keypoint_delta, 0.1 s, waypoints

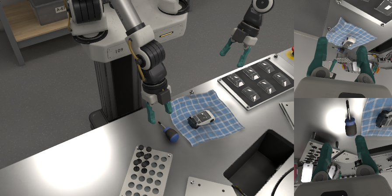R 39 684 554, 17 96 -23, 80 0 60, 48. L 285 653 769, -37 88 -30, 63 0 -78, 59. Camera 788, 0 74 67, 100 0 0

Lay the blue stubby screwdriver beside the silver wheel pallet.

R440466509500502502500501503 L501500498497500501499500503
